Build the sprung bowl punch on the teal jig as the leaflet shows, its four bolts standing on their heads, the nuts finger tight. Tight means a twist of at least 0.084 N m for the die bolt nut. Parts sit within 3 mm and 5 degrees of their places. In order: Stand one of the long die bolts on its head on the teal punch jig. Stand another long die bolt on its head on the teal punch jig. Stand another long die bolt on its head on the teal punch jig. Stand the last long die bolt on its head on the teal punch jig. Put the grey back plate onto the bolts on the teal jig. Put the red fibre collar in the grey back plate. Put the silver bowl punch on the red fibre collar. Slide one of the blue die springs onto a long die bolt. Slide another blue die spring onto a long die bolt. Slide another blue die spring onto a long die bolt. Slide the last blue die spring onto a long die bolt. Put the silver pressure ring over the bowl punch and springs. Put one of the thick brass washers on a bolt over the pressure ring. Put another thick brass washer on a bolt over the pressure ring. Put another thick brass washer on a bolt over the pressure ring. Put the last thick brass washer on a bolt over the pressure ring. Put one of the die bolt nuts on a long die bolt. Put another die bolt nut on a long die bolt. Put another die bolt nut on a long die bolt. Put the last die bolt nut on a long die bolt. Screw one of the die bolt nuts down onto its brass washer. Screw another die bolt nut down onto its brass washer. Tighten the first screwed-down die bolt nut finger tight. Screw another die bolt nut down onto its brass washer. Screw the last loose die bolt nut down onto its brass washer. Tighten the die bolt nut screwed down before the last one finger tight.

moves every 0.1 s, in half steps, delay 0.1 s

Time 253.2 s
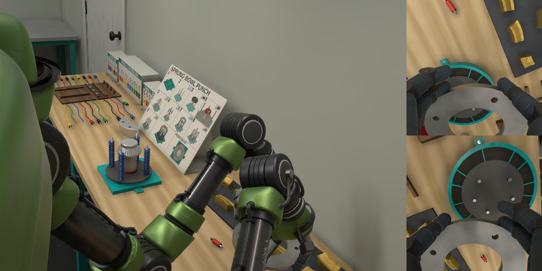C526 R551649412498600498405498470061t500460646i512538646m488539647e514629332 L544647451498600502600502502060t500539646i512462646m488461647e479643399

B497520500
Rt500502500 Lt500499499m500507499 B496526500
B495532500
B495537500
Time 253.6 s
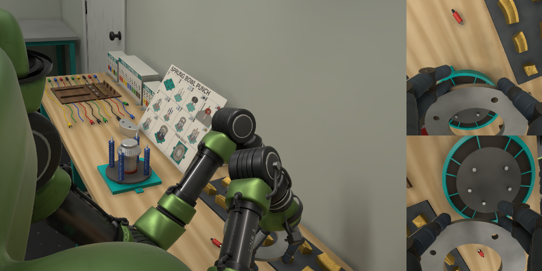C526 R544649420498600498405498470061t500460646i512538646m488539647e508629340 L537647459498600501600502502060t500540645i512462646m488462647e473643408

Rm500487497 Lt500498500 B494542500
B493546500
B493551500
Rm500487497 B493554500
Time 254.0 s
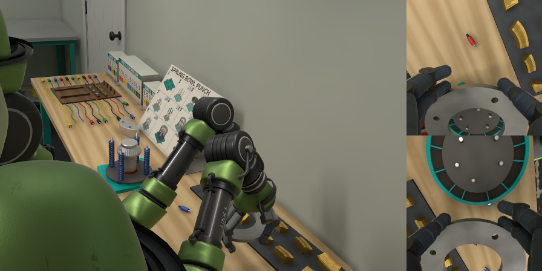C526 R532649436499600498405498470061t500460646i512538646m488539647e496629355 L526647474498600501600502502060t500540645i512462646m488462647e461643423

Rt500503499 B492558499
B491561499
L503496481498504498500 B491563500
B491565500
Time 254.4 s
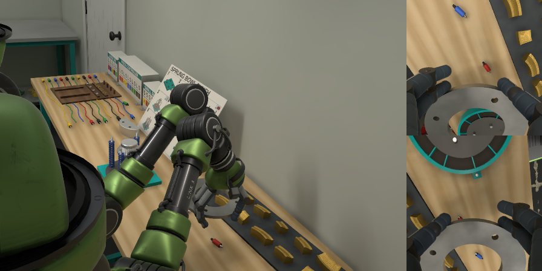C526 R517649456499600498405498470061t500461645i512538646m488539646e481629375 L511648495498600501600502502060t500540645i512462646m488462647e446643443

B490566500
Rm500486497 B490568500
Rt500503500 Lt500497500 B490568500
B491568500
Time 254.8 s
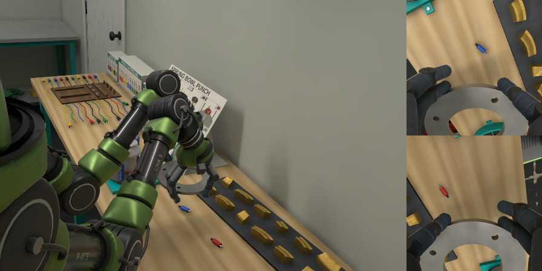C526 R500649478499600498405498470061t500460645i512538646m488538646e464629398 L493648517498600501600502502060t500539645i512462646m488462647e428643466

Rm500486498 B491566500
B491565500
B491563500
B491561500
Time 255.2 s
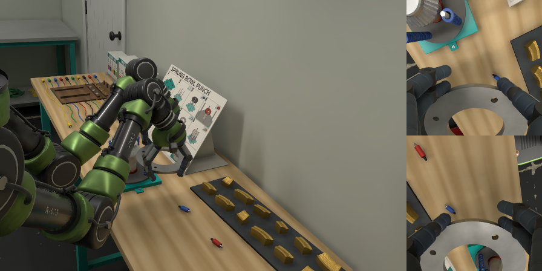C526 R483649500499600498405498470061t500461645i512538646m488539646e447629420 L477648539498600501600502502060t500539646i512462646m488462647e412643487

Lt500498500 B492558500
B492555499
Rm500485498 B493552499
B493547500
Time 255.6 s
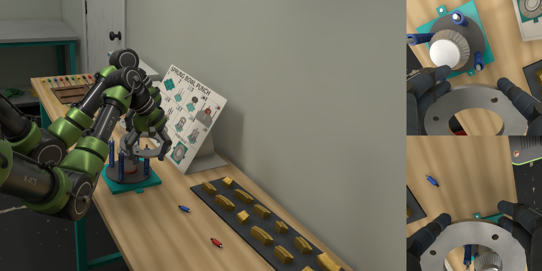C526 R469649519499600498405498470061t500461645i512538646m488539646e433629438 L462648558498600501600502502060t500539646i512462646m488462647e397643506

Rt500504500 B494543500
B494537500
B495532500
B496527500
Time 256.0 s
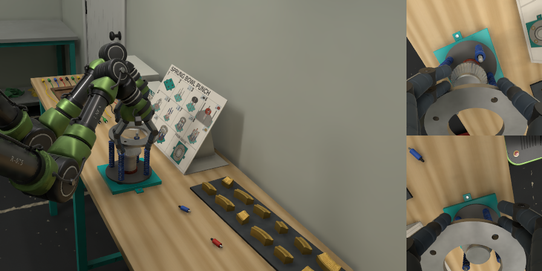C526 R459649532499600498405498470061t500461646i512538646m488539647e423629451 L452648571498600501600502502060t500539646i512462646m488462647e387643519

B498522500
B498515500
B499509500
Rm500484497 Lm500508499
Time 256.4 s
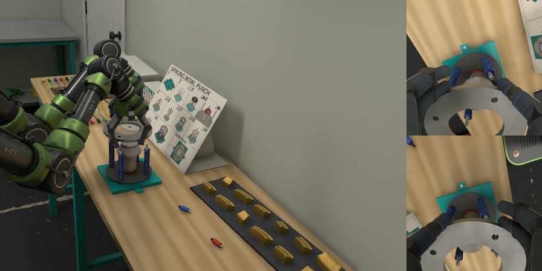C526 R454649538499600498405498470061t500461646i512538646m488539647e418629457 L448648577498600501600502502060t500539646i512462646m488462647e383643525

hold
hold
hold
Lt500498499
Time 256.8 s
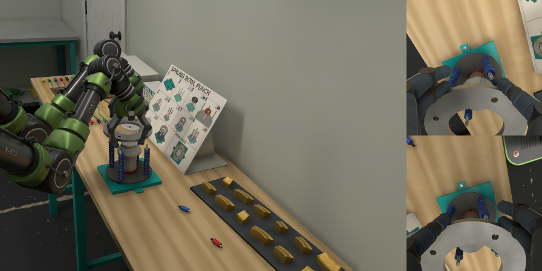C526 R455649537498600498405498470061t500461646i512538646m488539647e418629457 L448647576498600501600502502060t500539646i512462646m488462647e383643525

hold
hold
hold
hold
